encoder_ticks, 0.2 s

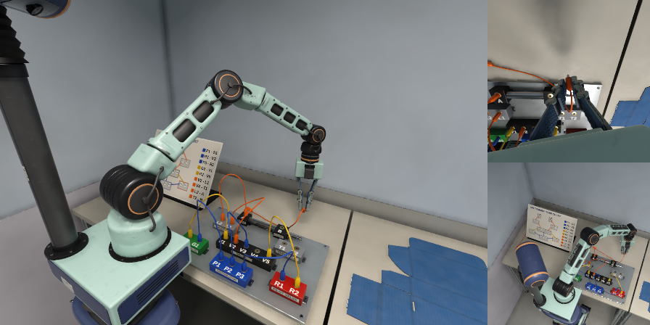R joints 9 50 -31 78 22 62 119, 534 -284 117, -8 -4 -100, 32 -95 1, 14. Torso joints 411. Base. Camera -251 -463 617, 80 46 -39, 51 -86 2
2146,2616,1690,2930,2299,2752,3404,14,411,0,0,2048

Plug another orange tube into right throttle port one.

2052,2608,1647,2980,2178,2793,3388,6,410,0,0,2048
